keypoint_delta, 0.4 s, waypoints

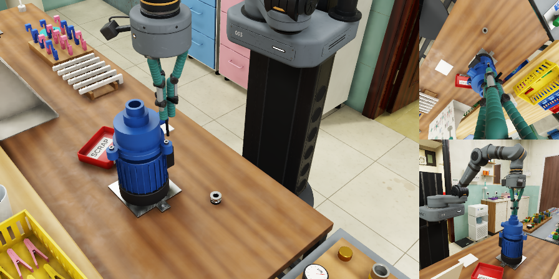R -77 495 675, -1 100 -1, 59 -1 -81, 3. Base. Camera 732, 1 64 77, 100 -1 0

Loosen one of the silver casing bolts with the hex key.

R499508497503500499497500506 B500500500
